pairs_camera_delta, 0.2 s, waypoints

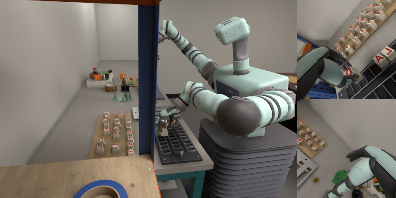R 12 -252 1022, -2 93 37, -99 4 -14, 81, tips 13 -10 103, 18 89 104, 3 90 105. L 69 127 726, -7 93 37, 99 2 16, 18, tips 13 -24 104, 18 -55 105, 3 -54 105. Base. Camera 470, 2 -93 -37

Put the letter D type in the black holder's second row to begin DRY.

L: position x=+30 y=+4 z=+0 rotation rx=-0.4 ry=-0.2 rz=-0.8 grip=-15 thumb thumb_x=+0 thumb_y=-8 thumb_z=-2 index index_x=+0 index_y=+5 index_z=-1 middle middle_x=+0 middle_y=+3 middle_z=-1
